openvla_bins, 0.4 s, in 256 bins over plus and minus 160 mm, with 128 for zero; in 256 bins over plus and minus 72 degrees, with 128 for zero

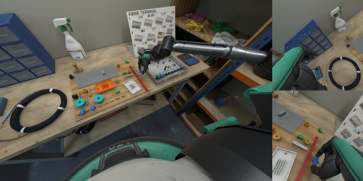R 33 -124 564, -16 65 74, -45 -72 53, 12, tips 15 27 124, 15 64 125, 6 45 63, -10 43 56, -22 42 51. L -464 -77 122, -1 57 82, 45 73 -51, 96, tips 15 12 123, 21 -106 124, 4 -106 125, -13 -107 122, -28 -104 102. Base. Head -18 52. Camera 1365, 2 -57 -82

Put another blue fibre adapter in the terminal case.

198 121 135 130 136 125 0 128 124 130 127 132 130 128 128 128 128 128 128 128 128 128 128 128 128 128 128 128 255 128 128 128 128 128 128 128 128 128 128 128 128 128 128 128 128 128 128 128 128
